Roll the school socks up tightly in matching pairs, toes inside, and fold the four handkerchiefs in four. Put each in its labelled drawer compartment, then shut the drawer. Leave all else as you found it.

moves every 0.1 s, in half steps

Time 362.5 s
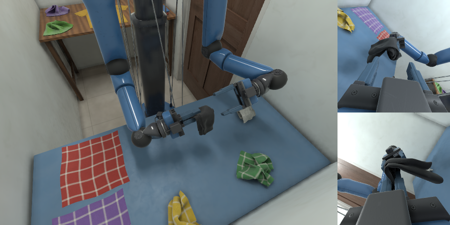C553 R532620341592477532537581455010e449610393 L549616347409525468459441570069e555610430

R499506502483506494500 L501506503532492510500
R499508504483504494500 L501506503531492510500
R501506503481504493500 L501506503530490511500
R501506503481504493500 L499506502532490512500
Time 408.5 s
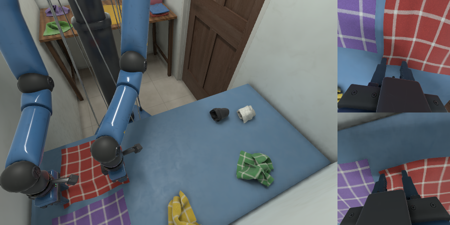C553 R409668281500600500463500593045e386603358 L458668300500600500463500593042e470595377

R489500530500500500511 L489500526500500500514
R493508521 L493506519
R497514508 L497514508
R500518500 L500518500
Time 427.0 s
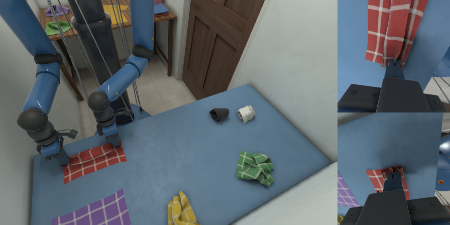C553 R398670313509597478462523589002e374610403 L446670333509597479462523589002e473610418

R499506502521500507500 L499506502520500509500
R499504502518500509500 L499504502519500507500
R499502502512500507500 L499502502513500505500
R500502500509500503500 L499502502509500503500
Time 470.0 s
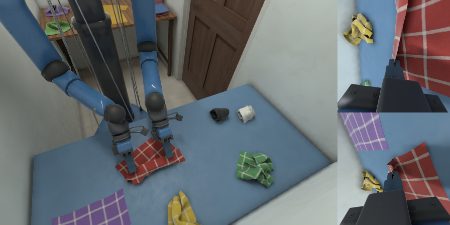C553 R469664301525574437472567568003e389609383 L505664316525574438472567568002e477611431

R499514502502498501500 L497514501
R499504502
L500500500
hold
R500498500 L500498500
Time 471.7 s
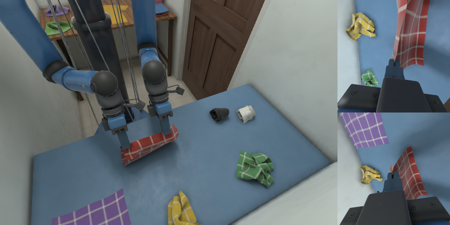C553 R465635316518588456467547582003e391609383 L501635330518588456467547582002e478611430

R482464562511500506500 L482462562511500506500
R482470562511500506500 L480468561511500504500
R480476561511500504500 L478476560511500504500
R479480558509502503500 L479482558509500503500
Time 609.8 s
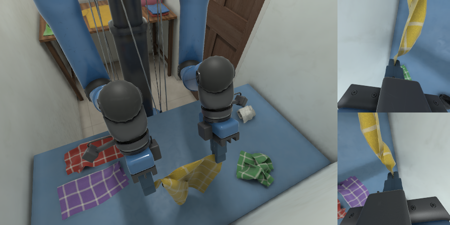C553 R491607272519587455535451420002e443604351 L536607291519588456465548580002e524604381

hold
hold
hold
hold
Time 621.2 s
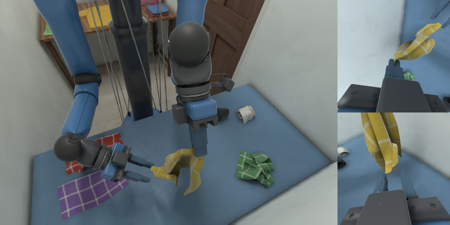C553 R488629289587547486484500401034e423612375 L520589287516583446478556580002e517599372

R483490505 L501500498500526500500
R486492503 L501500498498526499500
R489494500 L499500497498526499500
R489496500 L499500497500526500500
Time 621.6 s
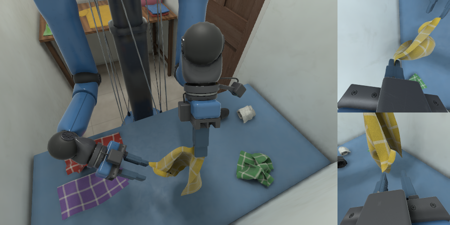C553 R485628289587547486484500401034e422612376 L520589287505582443494557582002e520600374

R490496499498498499500 L499498497500526500500
R492498499498494499500 L501498498498526499500
R494498500501492498500 L500498500497526501500
R496500501501490496500 L500500500499524502500
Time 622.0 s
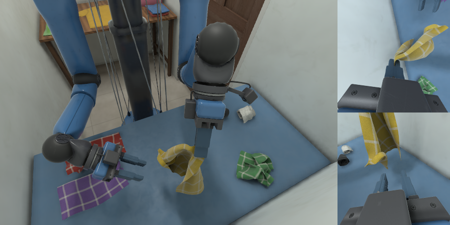C553 R484627289588546490489500401034e422612374 L520589286493582443510558581002e523600374

R496502499499488496500 L499500497500524500500
R496504499499488497500 L499500497498526499500
R496502499501490498500 L499500497498526499500
R498502499501490498500 L501500498498526499500
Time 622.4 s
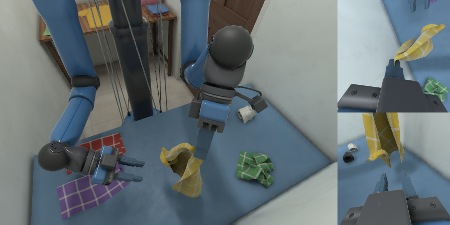C553 R483628289590544498497500400034e422612370 L519589286482581445526558577002e526600373

R498502499499490496500 L501498498498526499500
R498506499499492497500 L501498498497526501500
R498506499500496500500 L500500500497526501500
R499504497 L500500500496524501500
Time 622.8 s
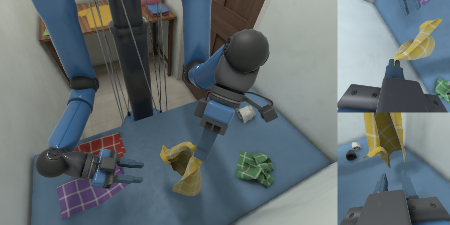C553 R483629289590543502502499400034e422611367 L520589285472580447539560570002e529599372

R499504497 L499498497494524500500
R499506497 L501498498494526500500
R501506498 L500500500496526501500
R501506498 L501500498496522501500
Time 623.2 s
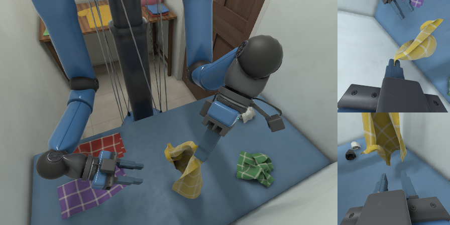C553 R482630288590543502502500400034e422611366 L519589285462578450551562559002e531598371

R501506498 L499498497496520501500
R501504498 L498500499498516499500
R500502500 L500500500498510499500
L500498500498506499500
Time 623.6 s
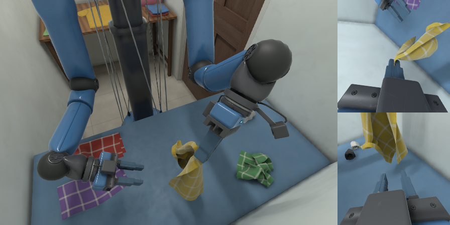C553 R483631288590543502502499400034e422611366 L519589285456577454558564551002e533598370

hold
R500500500
hold
hold
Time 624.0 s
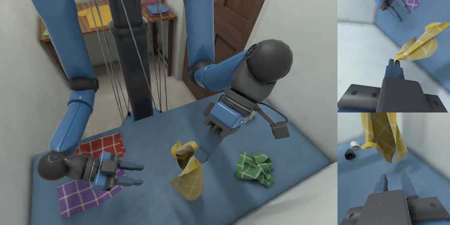C553 R483632288590543502502499400034e422611366 L519589285456577454559564550002e533597370

hold
hold
hold
hold
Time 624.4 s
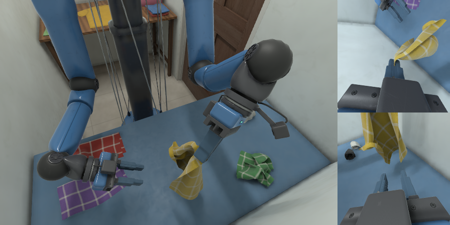C553 R483631288590543502502499400034e422611366 L519589285456577454559564550002e533597370

hold
hold
hold
hold
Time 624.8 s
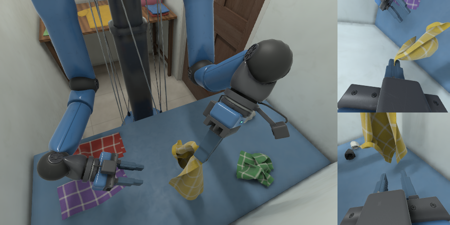C553 R483631288590543502502499400034e422611366 L519589285456577454559564550002e533597370

hold
hold
hold
hold
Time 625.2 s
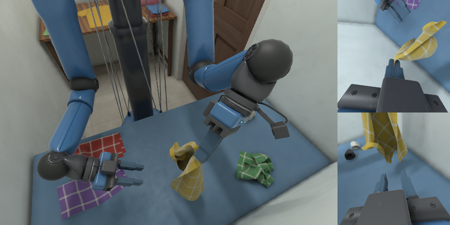C553 R483631288590543502502499400034e422611366 L519589285456577454559564550002e533597370

hold
hold
hold
hold
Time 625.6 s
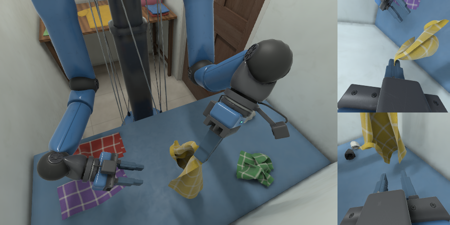C553 R483631288590543502502499400034e422611366 L519589285456577454559564550002e533597370

hold
hold
hold
hold
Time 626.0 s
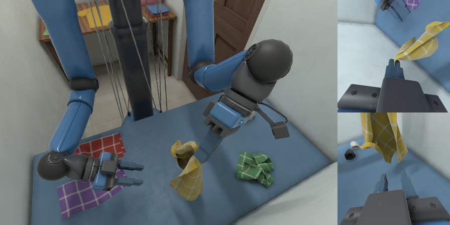C553 R483631288590543502502499400034e422611366 L519589285456577454559564550002e533597370

hold
hold
hold
hold
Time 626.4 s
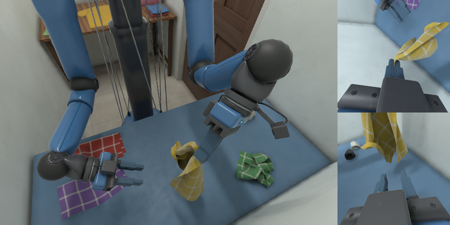C553 R483631288590543502502499400034e422611366 L519589285456577454559564550002e533597370

hold
hold
hold
hold
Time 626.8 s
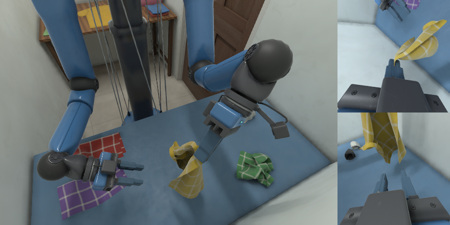C553 R483631288590543502502499400034e422611366 L519589285456577454559564550002e533597370

hold
hold
hold
hold
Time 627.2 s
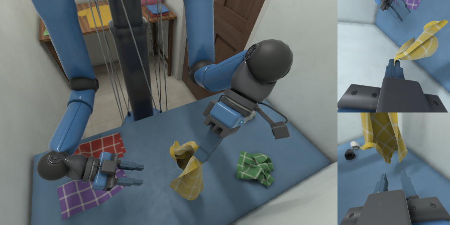C553 R483631288590543502502499400034e422611366 L519589285456577454559564550002e533597370

hold
hold
hold
hold
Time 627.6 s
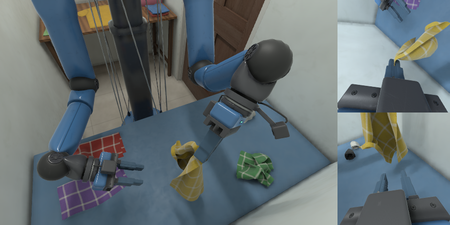C553 R483631288590543502502499400034e422611366 L519589285456577454559564550002e533597370

hold
hold
hold
hold
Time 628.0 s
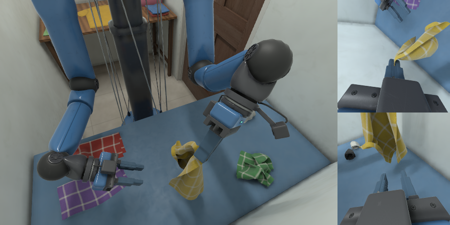C553 R483631288590543502502499400034e422611366 L519589285456577454559564550002e533597370

hold
hold
hold
hold
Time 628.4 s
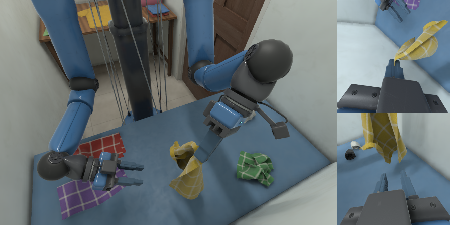C553 R483631288590543502502499400034e422611366 L519589285456577454559564550002e533597370

hold
hold
hold
R494494504500504500500 L499500502502496501500
R488486509501508503500 L499500502502492501500
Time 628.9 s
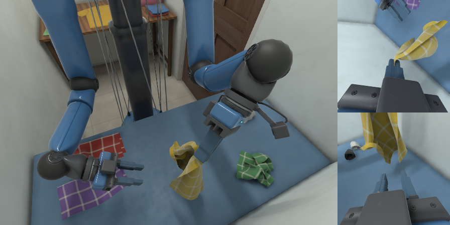C553 R482631288590543501501500400034e422611367 L519589285456577454558563552002e533597370

R483478513501512503500 L499500502500488500500
R479472516501516503500 L501498503502484501500
R481470519501518504500 L501498504504482499500
R482468519501520504500 L499500504504480499500
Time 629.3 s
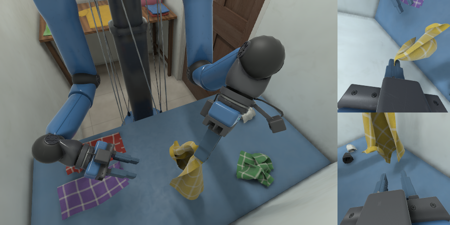C553 R478625291589545491489500401034e421612375 L519589285462578451551562559002e532598371

R483468517502522505500 L499500502503478499500
R486470516502522505500 L500500500503478499500
R490472516502520505500 L499500502504478501500
R493472513501520503500 L499500502504478501500
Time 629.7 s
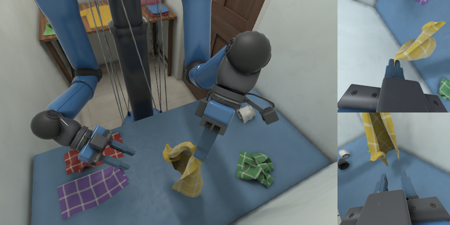C553 R475619295584549477473501404034e421613385 L519589285471579447540561568002e529599372

R498472512501522503500 L501500503504478499500
R505474515502520505500 L501500503504478499500
R515476516502520505500 L499498502503478499500
R524476517502522505500 L500500500503478499500
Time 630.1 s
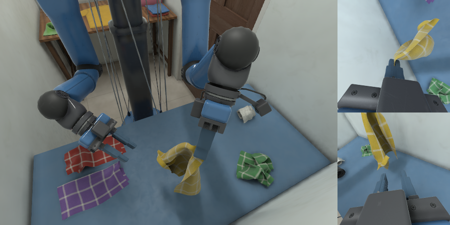C553 R475614298578552466460501409034e420612392 L519589286479581445530559575002e527600373

R533476520501522504500 L500500500504478501500
R539476522501520504500 L501498503504480501500
R541480521502518505500 L501498503504482499500
R541482517501518504500 L500500500503482499500
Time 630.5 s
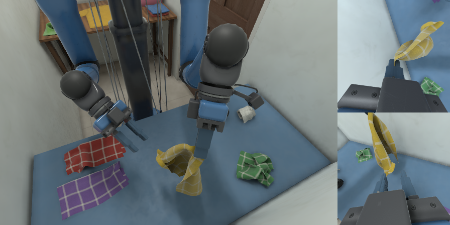C553 R484608303569556454444501417034e416612395 L519589286489582445516557581002e524600372

R533486514501514503500 L500500500502486501500
R524490511502508501500 L499500502502490501500
R513494505500504500500
hold
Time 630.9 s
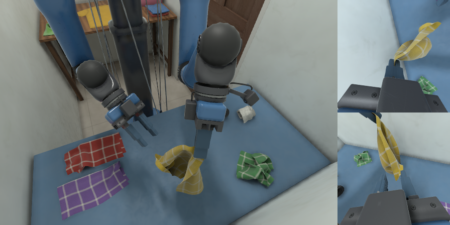C553 R490606305564557449437500422034e415612393 L519589286493583445510556582002e523600372

hold
hold
hold
hold
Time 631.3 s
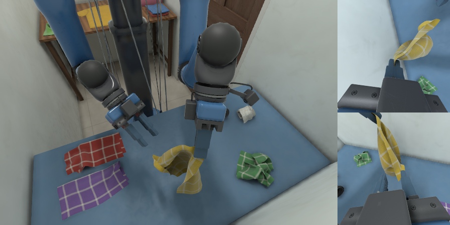C553 R490606305564557449437500422034e415612393 L519589286493583445510556582002e523600372

hold
hold
hold
hold
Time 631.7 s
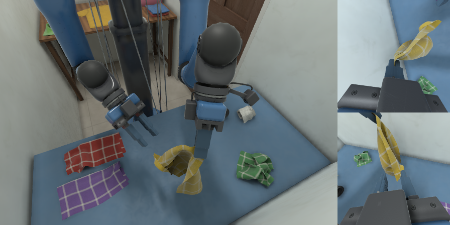C553 R490606305564557449437500422034e415612393 L519589286493583445510556582002e523600372

hold
hold
hold
hold
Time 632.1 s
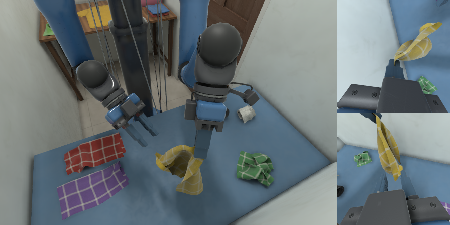C553 R490606305564557449437500422034e415612393 L519589286493583445510556582002e523600372

hold
hold
hold
hold
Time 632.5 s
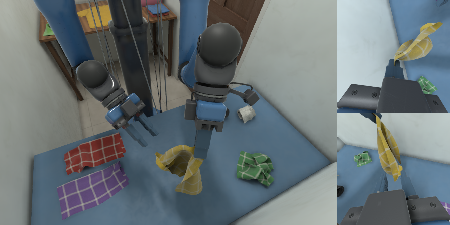C553 R490606305564557449437500422034e415612393 L519589286493583445510556582002e523600372

hold
hold
hold
hold
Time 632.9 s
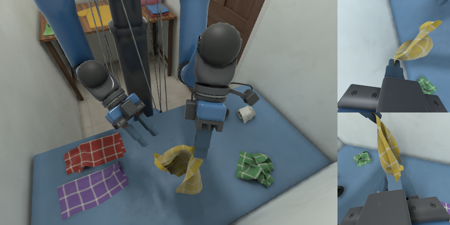C553 R490606305564557449437500422034e415612393 L519589286493583445510556582002e523600372

hold
hold
hold
hold
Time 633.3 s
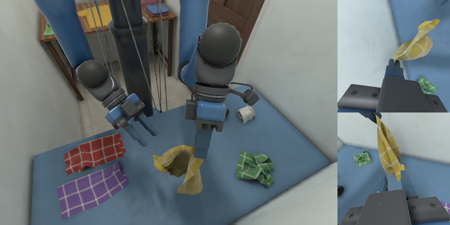C553 R490606305564557449437500422034e415612393 L519589286493583445510556582002e523600372

hold
hold
hold
hold
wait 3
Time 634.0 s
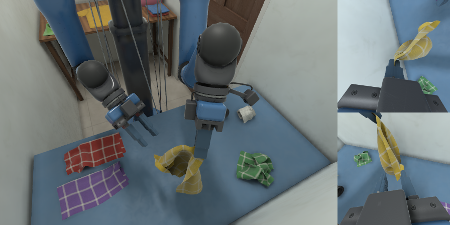C553 R490606305564557449437500422034e415612393 L519589286493583445510556582002e523600372

hold
hold
hold
hold
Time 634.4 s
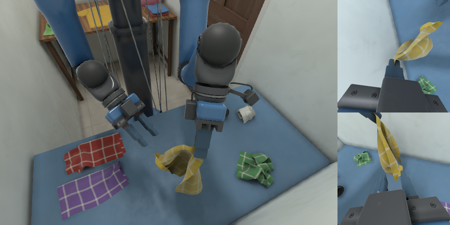C553 R490606305564557449437500422034e415612393 L519589286493583445510556582002e523600372

hold
hold
R504504501496502499500
R506508500492506499500
R511512500488510498500
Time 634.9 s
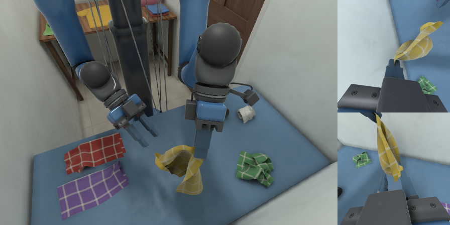C553 R490607305564556447436499423034e413612395 L519589286493583445510556582002e523600372

R513516498484512496500
R514518497480512495500
R515516495479514494500
R515516493479514494500
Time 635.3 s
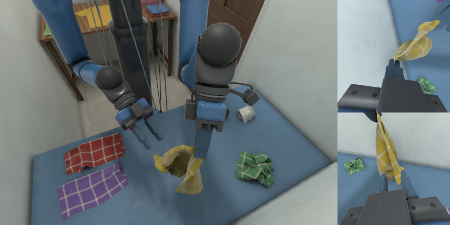C553 R494611304559545433428490431034e407610398 L519589286493583445510556582002e523600372

R514514490480514495500
R515512488479514494500
R515510486480514495497
R516512485488508498500
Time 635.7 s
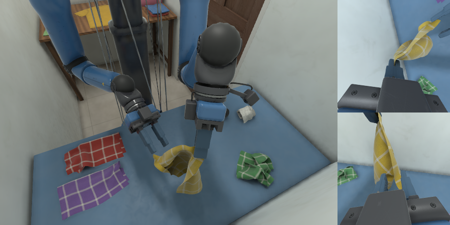C553 R497614301553533422422483440034e405610396 L519589286493583445510556582002e523600372

R518512479496502501495
R518510474
R516508472500500500500
R513506477
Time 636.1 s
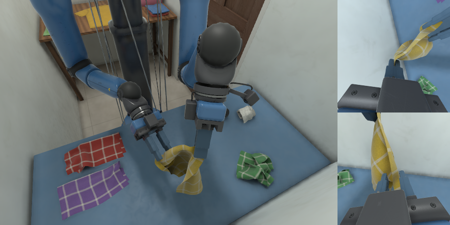C553 R501616295551530419420481442029e410611393 L519589286493583445510556582002e523600372

R508504484
R503502492
hold
R500498500
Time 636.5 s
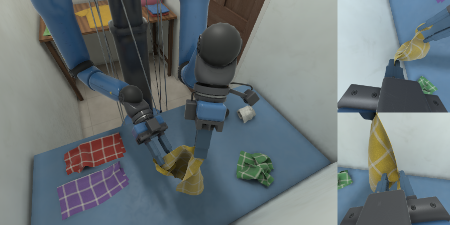C553 R502617293551530420420481442029e412612392 L519589286493583445510556582002e523600372

hold
hold
R500500500500500500497
R500500500500500500490
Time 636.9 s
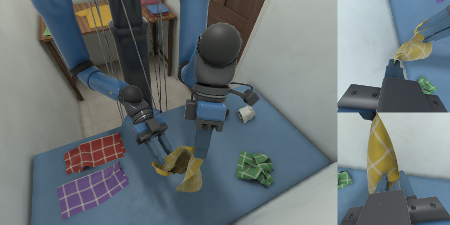C553 R502617293551530420420481442029e412612391 L519589286493583445510556582002e523600372

R500500500500500500490
R499500502500500500490
hold
R500498500
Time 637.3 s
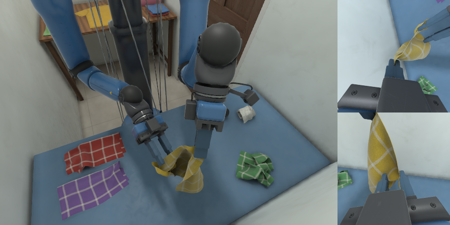C553 R502617293551530420420481442029e412612392 L519589286493583445510556582002e523600372

hold
R500500500500500500481
hold
hold
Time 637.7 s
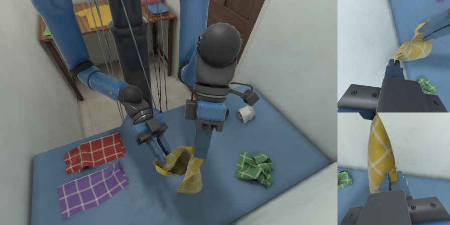C553 R502617293551530420420481442019e412612391 L519589286493583445510556582002e523600372

hold
hold
hold
hold
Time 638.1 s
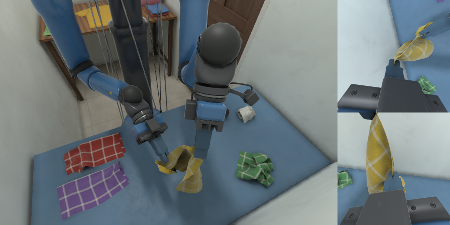C553 R502617293551530420420481442002e412612391 L519589286493583445510556582002e523600372

R500498500
hold
hold
hold
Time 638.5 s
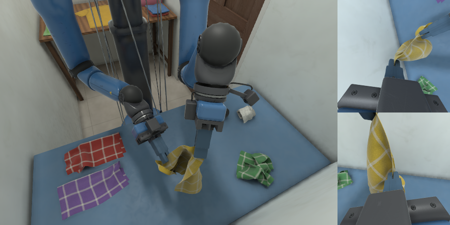C553 R502617293551530420420481442002e412612391 L519589286493583445510556582002e523600372

hold
hold
hold
hold
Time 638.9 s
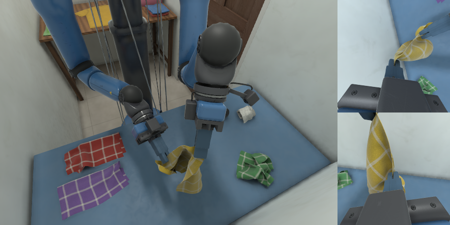C553 R502617293551530420420481442002e412612391 L519589286493583445510556582002e523600372

hold
hold
hold
hold
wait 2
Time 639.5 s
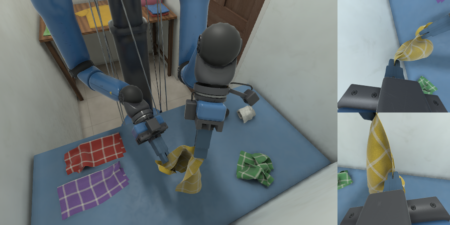C553 R502617293551530420420481442002e412612391 L519589286493583445510556582002e523600372

hold
hold
hold
hold
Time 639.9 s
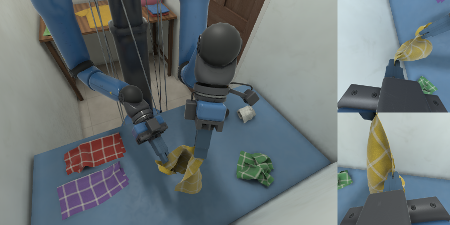C553 R502617293551530420420481442002e412612391 L519589286493583445510556582002e523600372

R499498497499498504500 L502500501500496500500
R498498495499494508500 L504502501501494498500
R494496492500490513500 L506506502501492496500
R491494488500486519500 L508508503501488496500
